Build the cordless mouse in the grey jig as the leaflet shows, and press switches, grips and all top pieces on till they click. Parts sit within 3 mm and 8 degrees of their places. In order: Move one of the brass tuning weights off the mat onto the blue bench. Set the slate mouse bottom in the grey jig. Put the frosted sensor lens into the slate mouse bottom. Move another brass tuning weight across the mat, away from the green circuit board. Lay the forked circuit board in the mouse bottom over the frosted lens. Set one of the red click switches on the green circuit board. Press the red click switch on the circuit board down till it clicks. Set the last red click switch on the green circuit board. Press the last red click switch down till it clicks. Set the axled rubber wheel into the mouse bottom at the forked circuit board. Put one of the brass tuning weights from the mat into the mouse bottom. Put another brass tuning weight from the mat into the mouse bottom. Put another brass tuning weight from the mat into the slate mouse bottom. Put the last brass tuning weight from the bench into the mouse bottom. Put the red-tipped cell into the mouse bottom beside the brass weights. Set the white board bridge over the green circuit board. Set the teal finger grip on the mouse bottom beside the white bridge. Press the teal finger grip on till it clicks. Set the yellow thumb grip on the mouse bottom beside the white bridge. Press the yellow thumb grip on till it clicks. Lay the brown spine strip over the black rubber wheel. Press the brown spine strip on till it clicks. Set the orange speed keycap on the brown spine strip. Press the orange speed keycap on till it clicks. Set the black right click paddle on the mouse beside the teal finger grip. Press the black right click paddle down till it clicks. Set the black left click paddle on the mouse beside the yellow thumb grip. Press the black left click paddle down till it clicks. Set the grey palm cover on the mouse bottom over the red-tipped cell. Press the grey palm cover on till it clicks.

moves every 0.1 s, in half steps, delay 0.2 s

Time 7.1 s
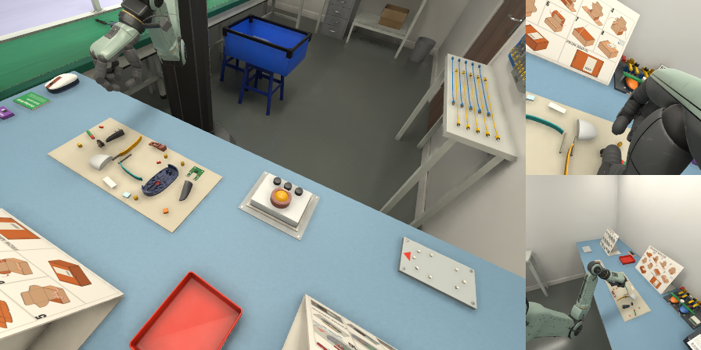C550 R412603411499598483431487429006t522538629i524575631m508552590r486548579e423615503

B510501568
B510501567
B510501566
R500500500 B510501564
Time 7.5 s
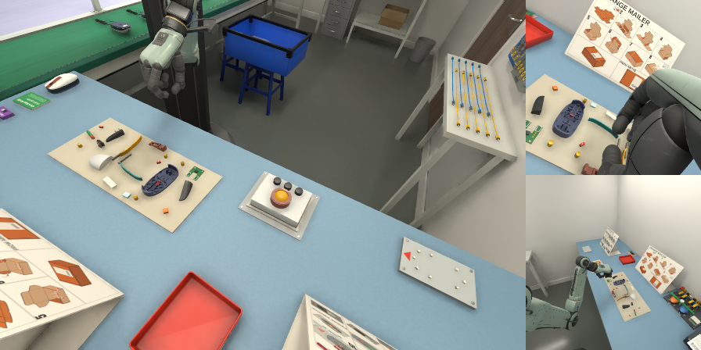C550 R448603409503598483450487414006t522538629i524575631m508552590r486548579e436615501

B509501561
B509501559
B509501557
B508501555
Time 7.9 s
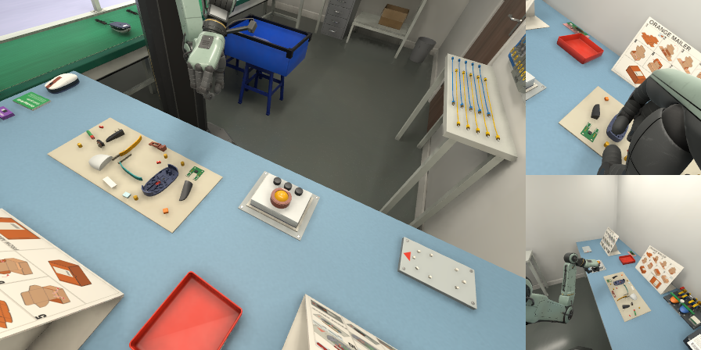C550 R478603414506598484468487406006t522538629i524575631m508552590r486548579e449615502

B507501552
B507501549
B507501545
B506501541
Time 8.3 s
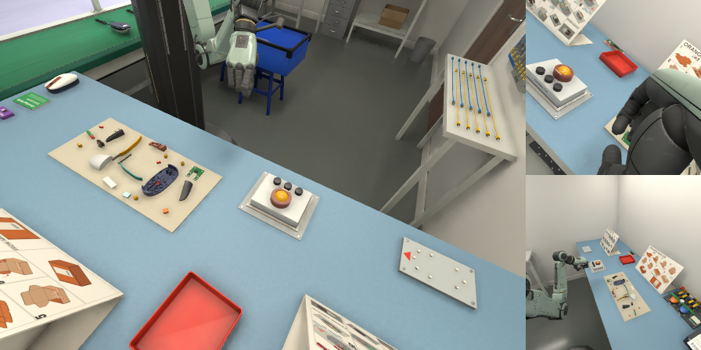C550 R503603423509598485484487402006t522538629i524575631m508552590r486548579e459615505

B506501538
B505501534
B504501530
R497500499 B504501526
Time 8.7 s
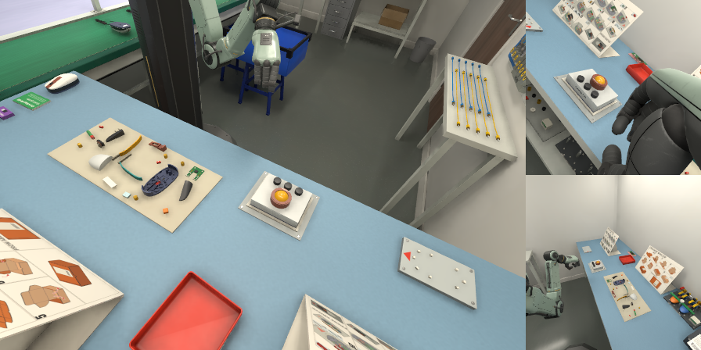C550 R518603431511598486495487401006t522538629i524575631m508552590r486548579e467615508

B503501522
B502501518
R499500498 B502501514
B502501509
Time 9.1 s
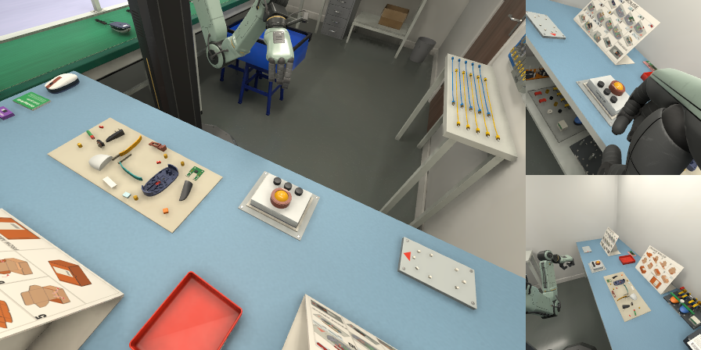C550 R528603438512598487503487401006t522538629i524575631m508552590r486548579e471615510

R500500500 B501501504
B501501501
B506501500
B513501500
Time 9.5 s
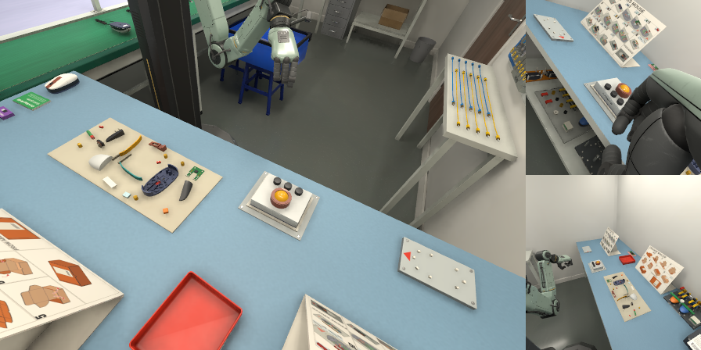C550 R532603441512598487506487401006t522538629i524575631m508552590r486548579e472615511

B520500497
B526500493
B532500493
B538500493
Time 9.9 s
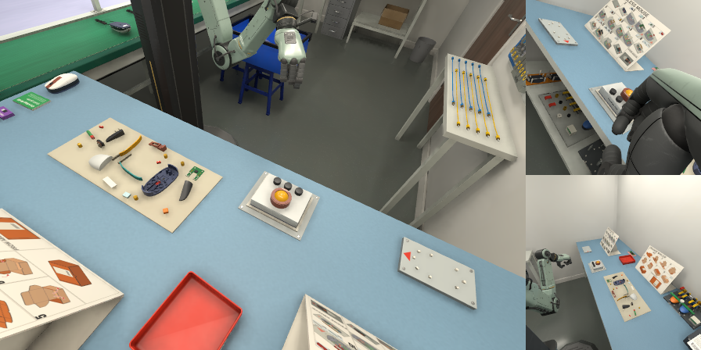C550 R539603438512598487507486401006t522538629i524575631m508552590r486548579e477615509

B543499492
B548499491
B552499493
B555499495
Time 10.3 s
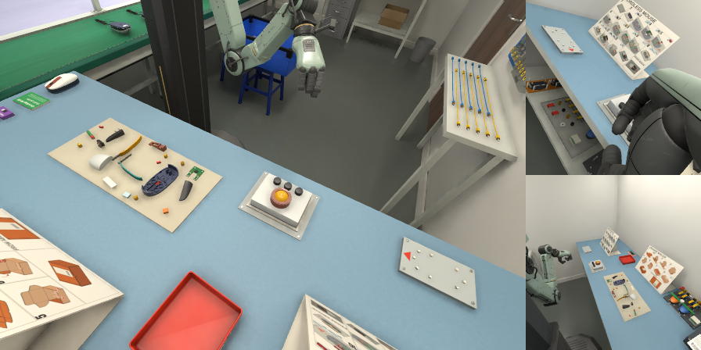C550 R552603428512598487507486401006t522538629i524575631m508552590r486548579e490615499

B558499495
B560499495
B562498496
B563498497
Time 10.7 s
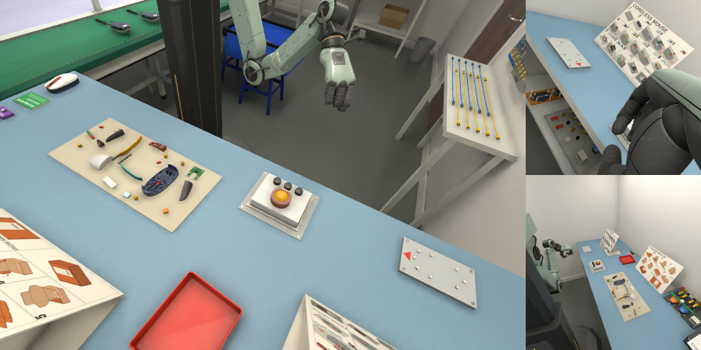C550 R572603412512598487506487401006t522538629i524575631m508552590r486548579e510615485

B564499500
B563499501
B562499500
B560499500
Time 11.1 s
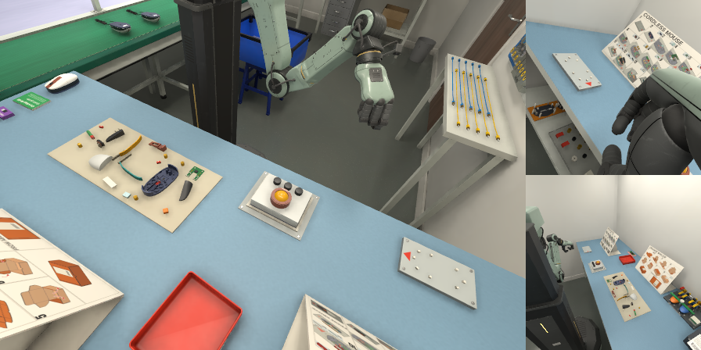C550 R594603395512598487506487401006t522538629i524575631m508552590r486548579e532615468

B558499500
B554499500
B550499501
B546499502
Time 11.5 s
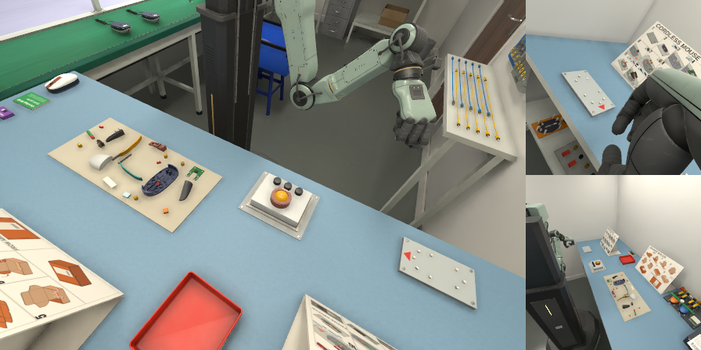C550 R612603380512598487505487401006t522538629i524575631m508552590r486548579e553615452

B542499502
B536499502
B531499502
B525499502
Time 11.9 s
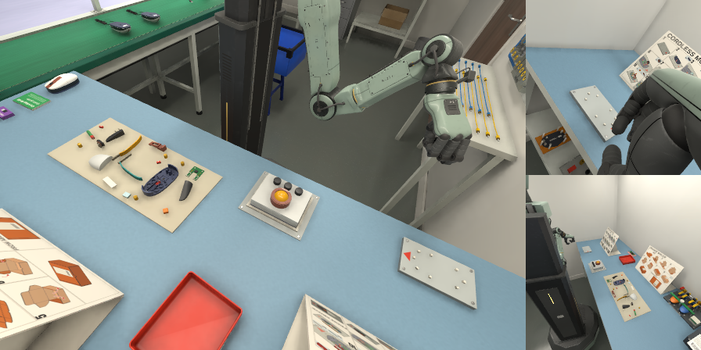C550 R630603366512598487505487401006t522538629i524575631m508552590r486548579e570615439

B518499502
B511499501
B505499500
B502499497
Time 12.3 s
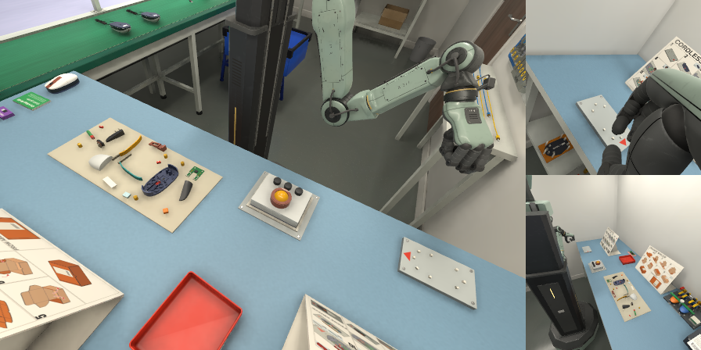C550 R639603360512599487505487401006t522538629i524575631m508552590r486548579e579615432

B501499490
B503499482
B505499475
R499500496 B506499470
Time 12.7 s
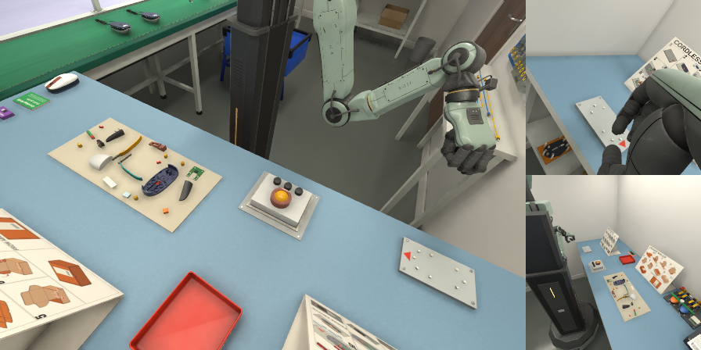C550 R638603359512598487504486401006t522538629i524575631m508552590r486548579e580615431

B507499465
B508499459
B509499454
B510499450
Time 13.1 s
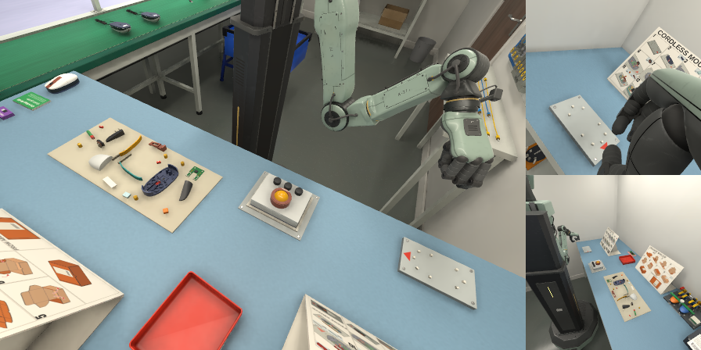C550 R630603348511598486495487401006t522538629i524575631m508552590r486548579e579615425

B511499446
B511499442
B512499439
R498500501 B512499437
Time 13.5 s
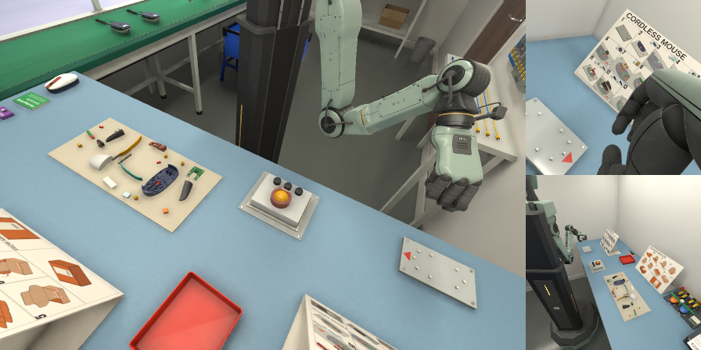C550 R611603329508598485477487404006t522538629i524575631m508552590r486548579e575615415

B513499435
B513498434
B513498434
B512498436
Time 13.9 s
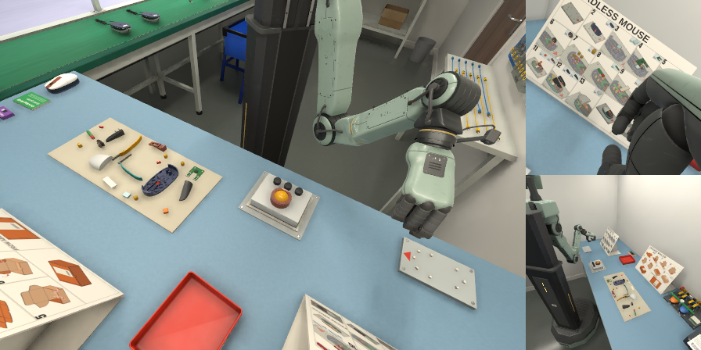C550 R586603313505598483458487410006t522538629i524575631m508552590r486548579e569615405

B512498437
B512498439
B511498442
B510498446
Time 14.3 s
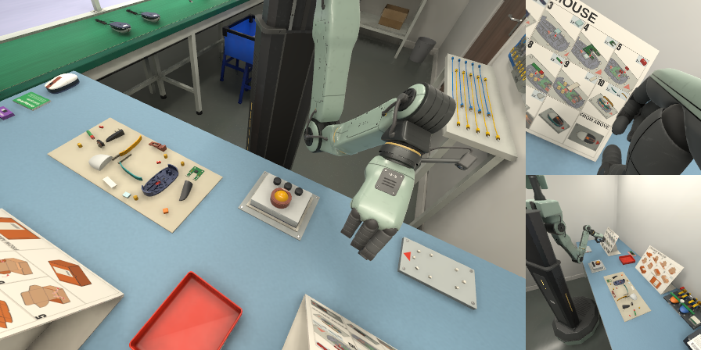C550 R562603302502598483443487419006t522538629i524575631m508552590r486548579e560615395

R500500500 B509498449
B508498454
B508498459
B507499465
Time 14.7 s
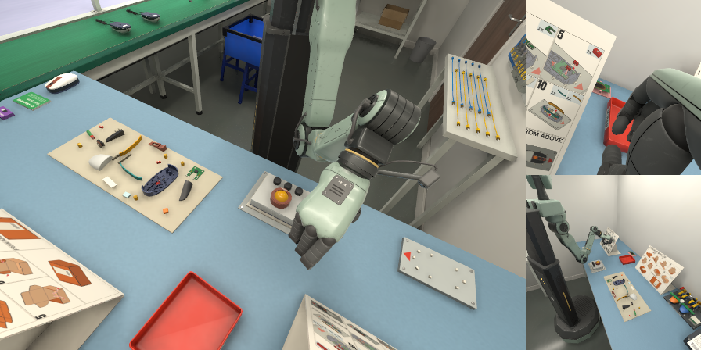C550 R534603296498598483429487431006t522538629i524575631m508552590r486548579e551615388

R502500499 B505499472
B503499478
B502499483
R503498501 B501499489
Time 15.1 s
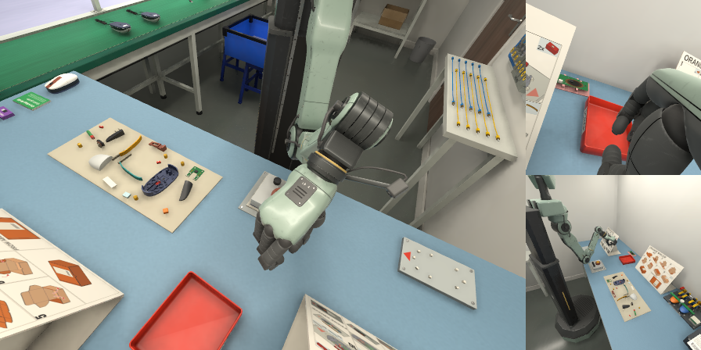C550 R520603295497598483422487438006t522538629i524575631m508552590r486548579e544615385

hold
hold
hold
R488520509500504500500 B500500500
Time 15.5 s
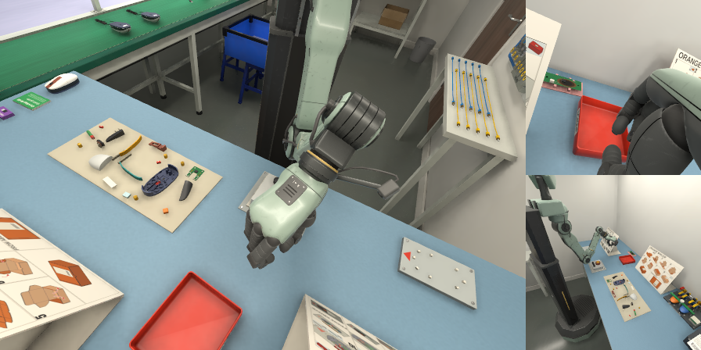C550 R517603295496598483421487440006t522538629i524575631m508552590r486548579e543615384

R472540517502508499500
R447550534504514499500
R422550548504520499500
R410546556504524499500
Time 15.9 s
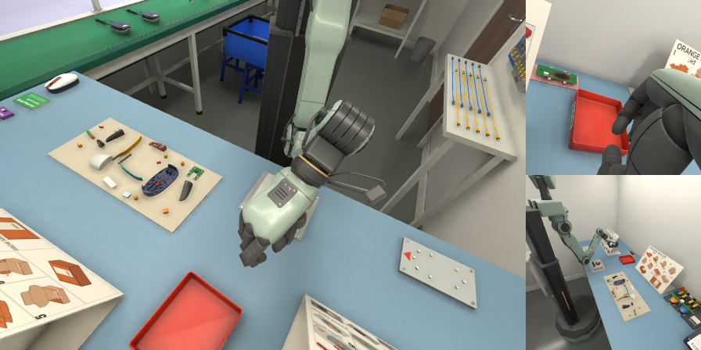C550 R513608298496599484418488444006t522538629i524575631m508552590r486548579e542616387

R407538560504524499500
R407534560506524500500
R407532558506526500500
R405532558504526499500
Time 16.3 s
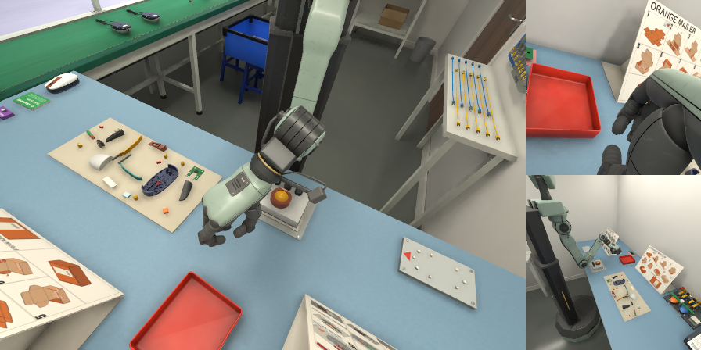C550 R493618310496599488410491458006t522538629i524575631m508552590r486548579e539619397

R405530558504526499500
R405528560506526500500
R405528558506524500500
R405526558506524498500
